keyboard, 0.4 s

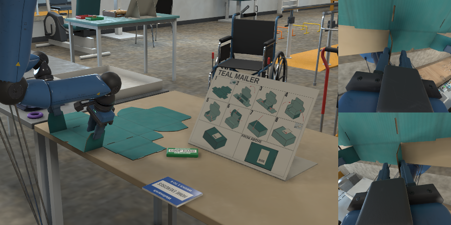R -261 567 1504, -32 88 35, 59 48 -65, 30. L -443 567 1703, 32 88 -35, 59 -47 -65, 30. Base. Camera 639, 0 31 95, 100 0 0

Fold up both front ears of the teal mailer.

R> a34 f9 w37 i1 j1 x1 L> d34 f9 s38 k1 l1 x1
